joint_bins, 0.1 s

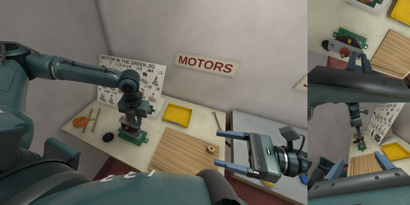R joints 53 70 -76 124 -40 35 -81, 340 -85 199, 1 95 -31, 100 -1 0, 92. L joints 98 60 -110 126 85 -77 -105, 356 227 132, 0 0 -100, 15 -99 0, 17. Torso joints 438. Base. Head 24 44. Camera 104 33 550, 66 29 -69, 41 -91 0

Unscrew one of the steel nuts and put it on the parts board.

125 127 127 126 128 128 124 213 127 127 125 127 125 132 92 0 133 128 128 128 128 128
